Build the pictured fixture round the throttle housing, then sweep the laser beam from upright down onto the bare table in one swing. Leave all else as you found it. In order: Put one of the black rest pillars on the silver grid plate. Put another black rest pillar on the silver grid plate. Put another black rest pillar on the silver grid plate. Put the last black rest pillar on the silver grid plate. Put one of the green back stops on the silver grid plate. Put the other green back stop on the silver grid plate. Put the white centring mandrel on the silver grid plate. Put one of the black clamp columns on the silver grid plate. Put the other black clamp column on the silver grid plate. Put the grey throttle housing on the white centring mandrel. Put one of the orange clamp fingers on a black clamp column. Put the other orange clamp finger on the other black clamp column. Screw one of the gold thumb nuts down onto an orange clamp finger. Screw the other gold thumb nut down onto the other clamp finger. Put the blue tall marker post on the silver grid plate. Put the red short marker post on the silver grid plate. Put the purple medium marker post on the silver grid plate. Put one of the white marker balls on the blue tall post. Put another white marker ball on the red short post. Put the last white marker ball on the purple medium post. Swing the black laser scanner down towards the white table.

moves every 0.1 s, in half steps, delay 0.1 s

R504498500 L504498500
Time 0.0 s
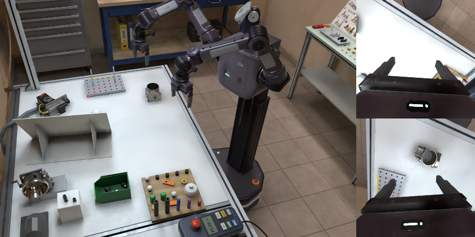C541 R452761683500600500565500424110e517681721 L511761586500600500565500424110e594670586

R504494500 L504494500
R504484500e494486496 L504484500e494488502
R504468500e494470496 L504470500e492474500
R504456500e496460496 L504458500e494464500
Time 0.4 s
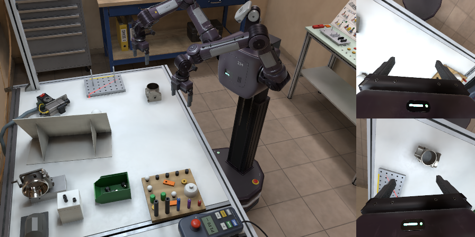C541 R452758683500600500565500424110e517678721 L511757586500600500565500424110e594666586

R504448500e499456492 L504450500e496460504
R504448500e497456492 L504448498e496460504
R504454500e494458494 L504456500e494462502
R502458498e494460496 L502458500e494462502
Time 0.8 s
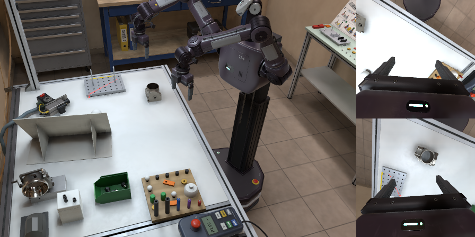C541 R452747683500600500565500424110e518668720 L512747586500600500565500424110e594657586

R502458498e494460496 L502458500e494462502
R504456500e496458496 L504456500e494462502
R506456500e496458496 L504458500e494462500
R506456500e496458496 L504458500e494462500
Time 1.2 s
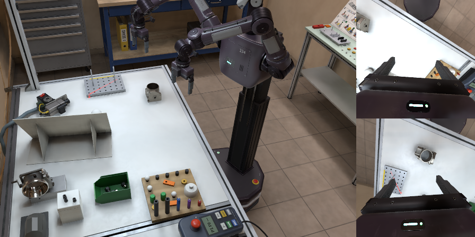C541 R452739683500600500565500424110e518661720 L511739586500600500565500424110e594650586

R504458500e494460496 L504458500e494462500
R502462500e492462496 L504462498e492464500
R502472500e492466500 L504472498e490468499
R504486500e492482498 Le490482499
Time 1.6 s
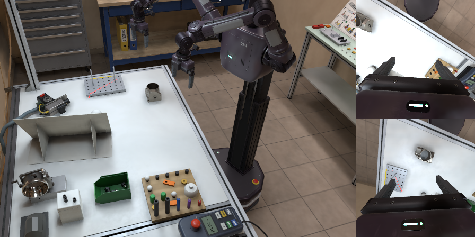C541 R452730683500600500565500424110e517650721 L511730586500600500565500424110e594639586

hold
hold
hold
hold
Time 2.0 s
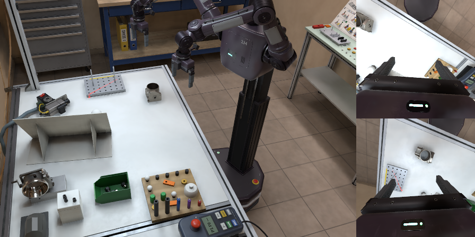C541 R452730683500600500565500424110e517650721 L511730586500600500565500424110e594638586

L504496500
R504498502
R500498506500498502500
R497500516498494502500
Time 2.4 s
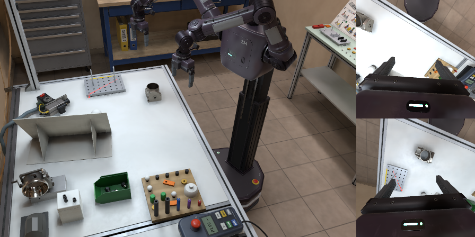C541 R452730683500600500566500424110e517650721 L511729586500600500565500424110e594638586

R494502526496490504500
R490506533496488504500e499520522
R487510541494484504500e496526528
R487516549494480506500e500528532
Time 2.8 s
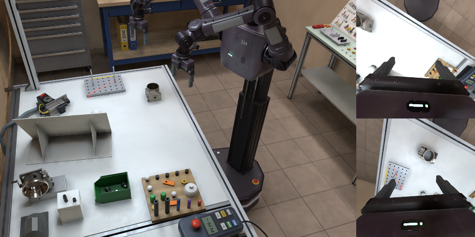C541 R449732690498600496573499431110e518654727 L511729586500600500565500424110e594638586

R489522553496476506500e502532534
R489530553496472506500e500538534
R491540554496468506500e498546536
R493550552496464506500e498552538
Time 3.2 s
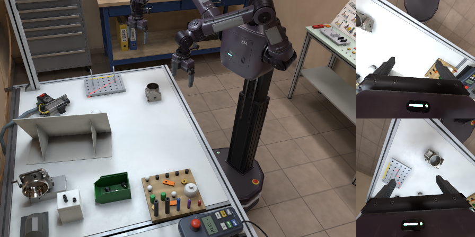C541 R445739702495599491586499448110e519662735 L511729586500600500565500424110e594638586

R495558548496460506500e494558534
R498566540496456506500e492562530
R502576528498450506500e488566525
R503580516498446506500e483570519
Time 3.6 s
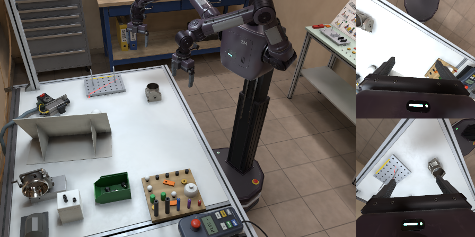C541 R444754711495599485598502480110e518675743 L511729586500600500565500424110e594638586

R504584504500442504500e479570511
R504584492500438504500e472572500
R505582480500436504500e472572496
R504578472502432506500e469566488
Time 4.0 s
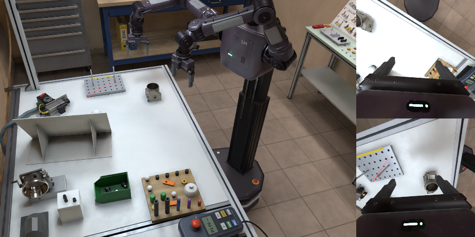C541 R444773710500599483597505526110e514690744 L511730586500600500565500424110e594638586

R504572464504430506500e463562482
R503564456504430506500e464556474
R499554452504430506500e464550468
R497546452506432506500e464544468
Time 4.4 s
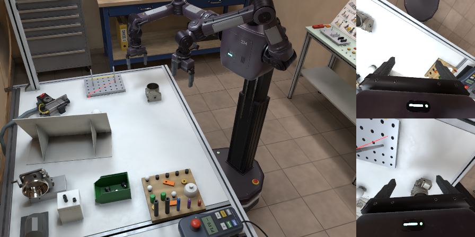C541 R443786702504599486574507567110e508699740 L511729586500600500565500424110e594638586

R493536451505434508500e468532466
R491526453505438508500e466524462
R493520459506442506500e470522462
R492514463508448506500e470518462
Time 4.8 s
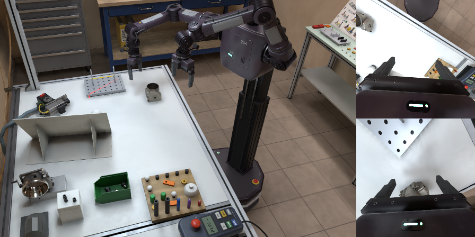C541 R441795691504600493528506596110e500707731 L511729586500600500565500424110e594638586

R490508467508454506500e474510464
R492504471506460504500e480506469
R493502480506470504500e482506473
R495500486504478504500e485502479
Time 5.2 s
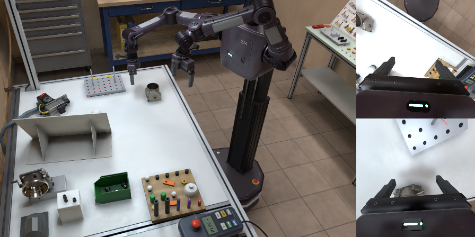C541 R439797685502600498500502600110e497708726 L511729586500600500565500424110e594638586

R497498488502484502500
R500498494502492502500
hold
hold
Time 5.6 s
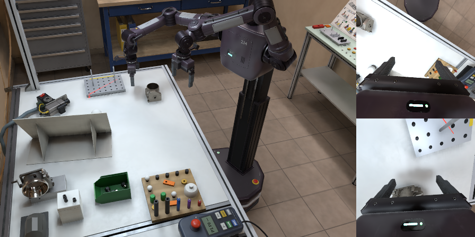C541 R437797683500600500490500599110e495708724 L511729586500600500565500424110e594638586

hold
hold
R506496500
R508494500
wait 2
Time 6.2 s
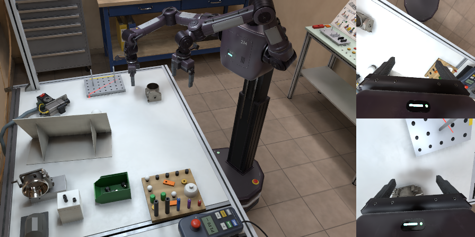C541 R438797683500600500490500599110e496708725 L511729586500600500565500424110e594638586

R495484510500506500500 L511492491506496500500
R487468519500514500500 L515486479514490501500
R480456527500518502500 L522480471520486501500
R476448531500520502500 L526478466522486501500
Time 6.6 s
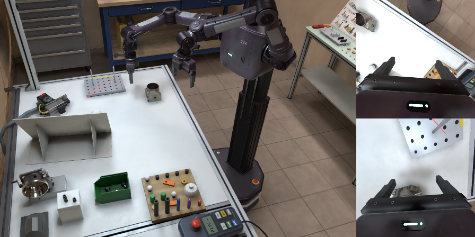C541 R435791687500600500498500600110e496707725 L514727583500600509570507429110e597638579

R474446534500522502500e493472492 L528476464524486501500e512504467
R474446534500524502500e491456487 L530474462526482502500e532514436
R472444538500524502500e489452483 L533472460528480502500e539524416
R474444536500524500500e489454479 L533474456532482502500e541524424
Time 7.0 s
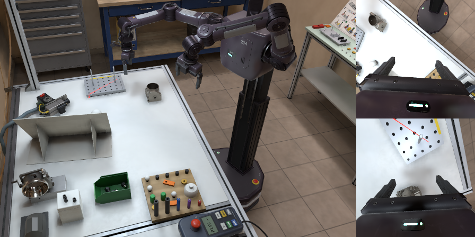C541 R428780695499600500516500599110e495699724 L519722574496596528578521441110e607640565

R470436538502526502500e488452473 L539474446536478502500e551528427
R465428546502530502500e486446463 L554472435544472501500e567544414
R469434544502528502500e485452459 L567474426550470501500
R480450531502520502500e488468465 L573480424552470503500
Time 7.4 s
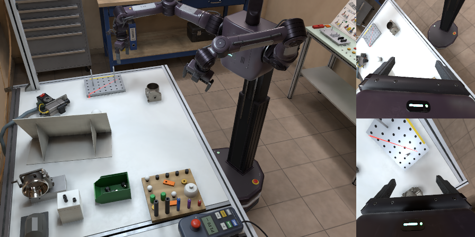C541 R421768703499600500534500594110e494691721 L528717563488585552586535463110e618645552

R491472517502510502500e490482473 L577488427552470505500
R498488508500504500500 L583496429552472505500
L586502433554472505500
L590508436554472505500
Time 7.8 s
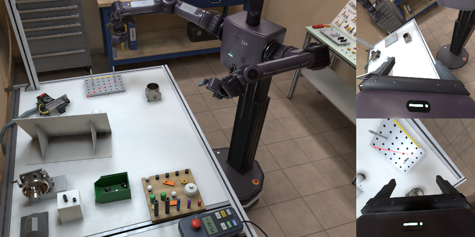C541 R418762706498600500541500591110e493686717 L545715547470558576589546500110e641662536

L598514440552472507500
L604520444552472509500
R506498500 L607524453551472511500
L611528459551472511500
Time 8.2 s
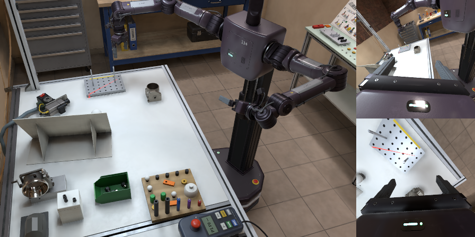C541 R418763706498600500541500591110e492686716 L566719534450523583582544537110e665684534

L612530467551472513500e577606547
L616532473549470515500e582596569
L624536480545470515500e586582596
L623534492543470517500e573580607
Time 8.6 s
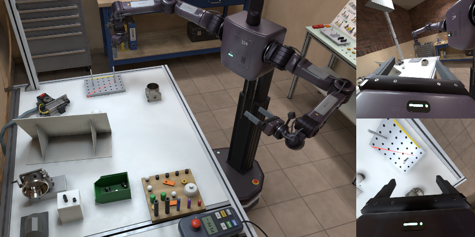C541 R419763706498600501541500591110e492686716 L593727526429482568562530572110e689712552

L622536504543470519500e557578614
L618536509543468521500e543572619
L609536513539470518500e527560616
L597532514533474516500e516546603
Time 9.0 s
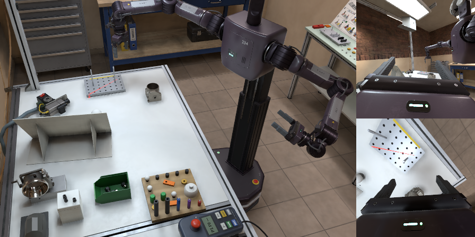C541 R419762706498600500541500591110e492686716 L619735528421454540539511591110e700727578

L575524511525480514500e505534578
L552516507517486509500e501522550
L530510504510492505500e498512526
Le500504508
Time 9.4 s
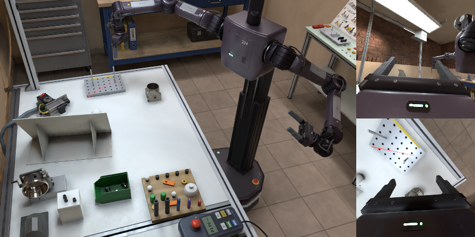C541 R419763706498600501541500591110e492686716 L631739530421444523528499596110e700733591

hold
hold
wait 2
L504498502
hold
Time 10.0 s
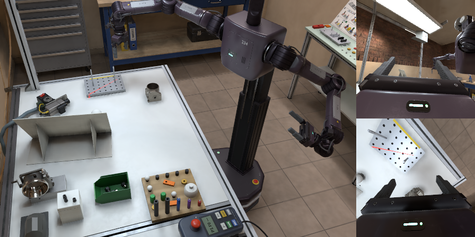C541 R419763706498600501541500591110e492686716 L631739530421443523528500596110e700733592

L504498500
hold
L504500500
hold
B501500500
B506500501
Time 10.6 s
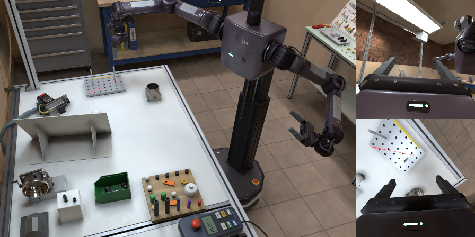C541 R419763706498600501541500591110e492686716 L632739530421443523528500596110e700732591

B514499503
B524498506
B534497508
L494502496500500500500 B542496509
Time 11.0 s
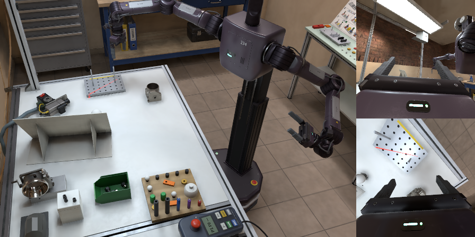C541 R413762700498600500540501592110e483686708 L628739526421443522527500596110e693733587

B547496510
B550496511
L502498500 B552496512
B552496512
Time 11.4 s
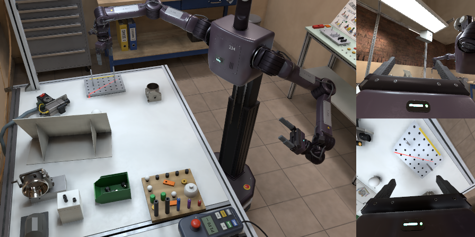C541 R396763683498600500537500593110e469686695 L616739515420443519524500597110e682733580

B551496511
B547497510
L504500502 B541497509
B534497508
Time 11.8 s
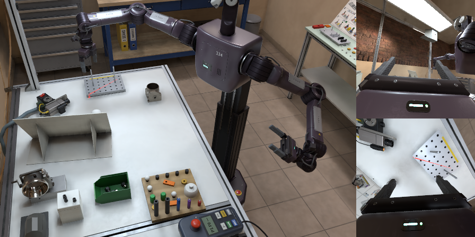C541 R375763660499600501534500594110e446686674 L601739500419443516520500598110e664732567

R508496504500500502500 B526498506
B517499504
B507499501
hold
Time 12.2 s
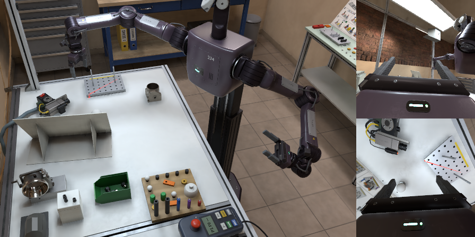C541 R367763650498600501532500595110e440686668 L595739494419443515519500598110e658732563

hold
hold
hold
hold
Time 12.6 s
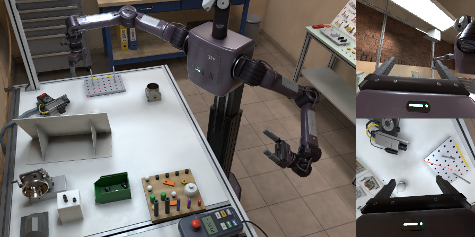C541 R368763651498600500532501595110e440686668 L596739496419443515519500598110e658732563

hold
hold
hold
hold
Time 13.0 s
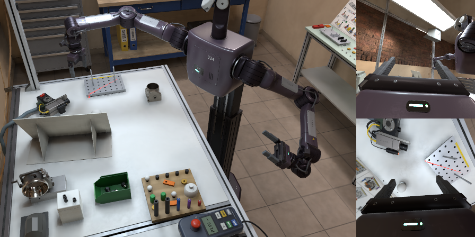C541 R367763650498600501532500595110e440686668 L595739495419443515519500598110e658732563

hold
hold
hold
R502498500 L502500500
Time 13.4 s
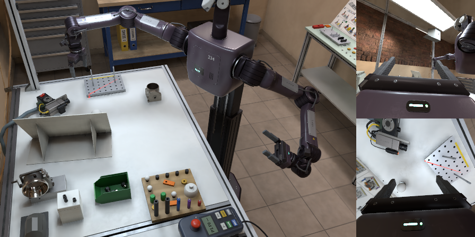C541 R367763651498600501532500595110e440686668 L596739495419443515519500598110e658733563

hold
hold
R502498502500500508500
R500500502497500516500
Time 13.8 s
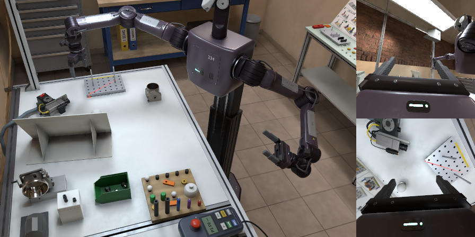C541 R367763651497600501532500595110e440686668 L596739495419443515519500598110e658733563

R496500500494500528500
R496496494492500538500
R516490471484502537500
R538482444478504527500
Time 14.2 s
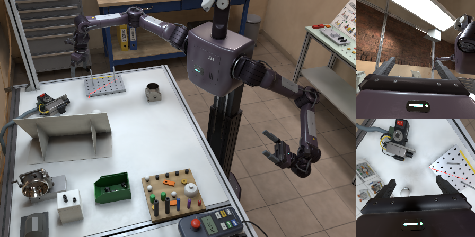C541 R367763649475597495531512594110e447693684 L596739495419443515519500598110e658732563

R561474420475506514500e537548542 Le500502500
R580472403474506502500e526526526
R593474396472506494500e517514517
R593472394471506490500
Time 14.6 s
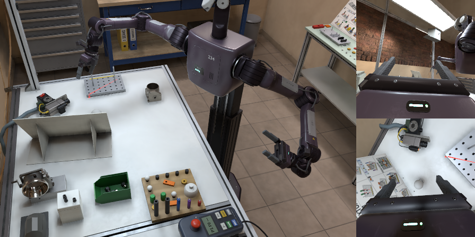C541 R381757631466592479534533588110e455705695 L596739495419443515519500598110e658733563

R595474398473504486500
R593474398475504482500
R595474396475504480500
R595474396477502479500
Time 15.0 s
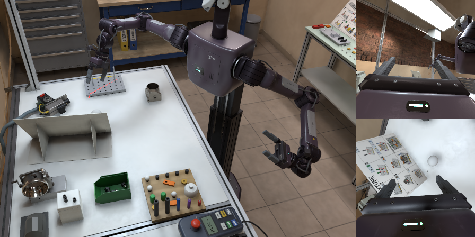C541 R403751606474588460543547577110e456704695 L596739495419443515519500598110e658733563

R595474398480502475500
R595474398482502473500
R597478398484502473500
R596482400490502473500
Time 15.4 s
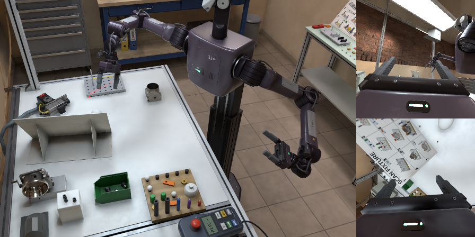C541 R423745583489585449553549569110e450698689 L596739495419443515519500598110e658733563

R596488402500504474500e457436425
R594500404512504475500e454418397
R588520413523504479500
R579538425529504484500
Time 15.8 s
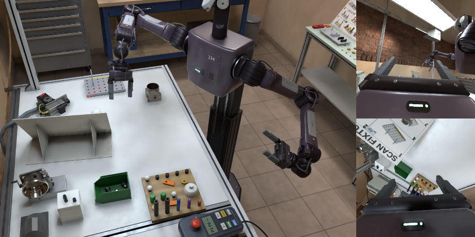C541 R443746563502590456563533570110e441682667 L596739495419443515519500598110e658733563

R557538447525504490500
R536528470518502495500
R519514491
hold
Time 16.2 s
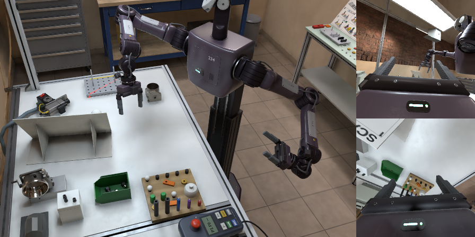C541 R452752554506595470566519573110e438677649 L596739494419443515519500598110e658733563

R500500506500500500500
hold
hold
hold
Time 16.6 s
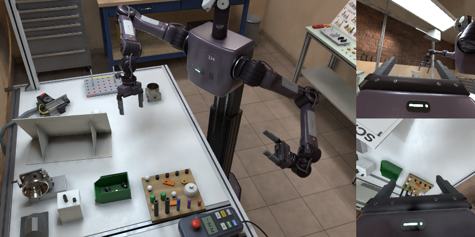C541 R452752554506595470566519573110e438677648 L596739495419443515519500598110e658733563

hold
R498498506
R496498508
hold
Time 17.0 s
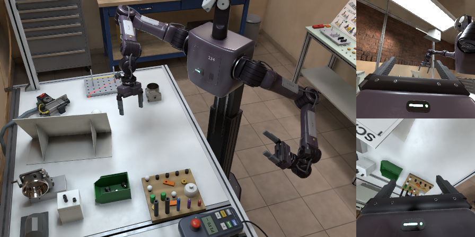C541 R452752554506595470566519573110e438677649 L596739495419443515519500598110e658733563

hold
hold
R500500502 B501503503
B506512513
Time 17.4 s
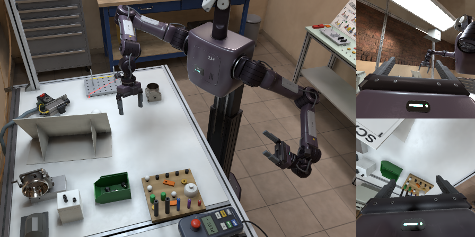C541 R452752554506595470566519573110e438677648 L596739494419443515518500598110e659733563

B512525526
B516532534
B515530532
B509520521
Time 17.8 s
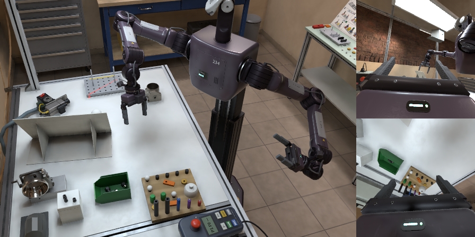C541 R463753531509595471559519579110e441677624 L612740484418443507510499600110e667733559

hold
hold
hold
hold
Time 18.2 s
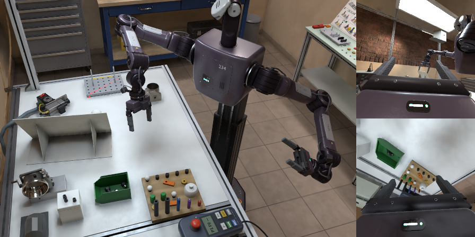C541 R464752531509595470558520579110e441677623 L614738487418443507508500600110e669733560

hold
hold
hold
hold
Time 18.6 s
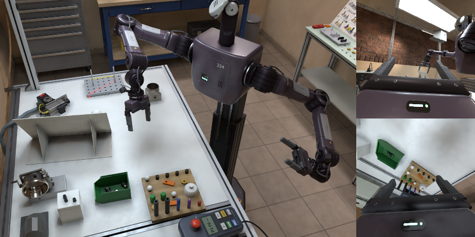C541 R465753528509595471558519579110e441677621 L614739483418443507508499600110e669733559

hold
hold
R513498487502502500500
R534496462504504500500
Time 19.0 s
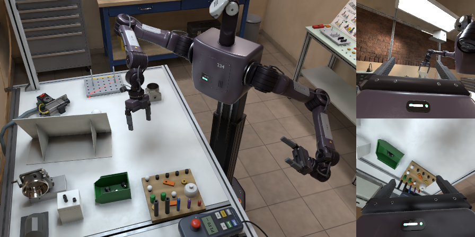C541 R465752529509595470558519579110e441677622 L614739485418443507508500600110e669733559

R556494437506506498500
R571490422508508499500
R581488415510508499500e548472377
R586488413510510501500 L502498504
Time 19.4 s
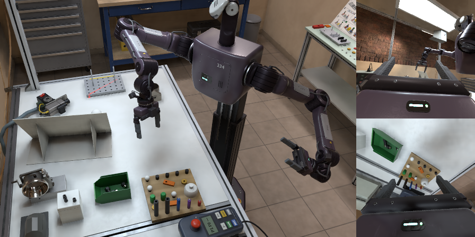C541 R480751512508597477563513577110e448672597 L614739484418443507508500600110e669733559

R581488417510510501500
R571494428512508501500
R543506459518504505500
R515514489523502509500e574486437
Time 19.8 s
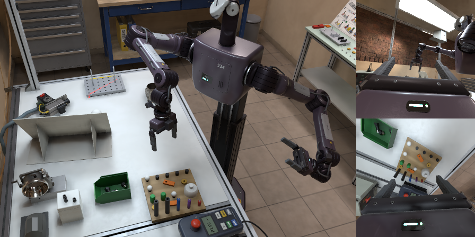C541 R495750497506599485567507574110e460670578 L615739484418443507508500600110e669733559

R500514504522502507500e565482456
R498510508516500507500e548488469
Re527496482
hold
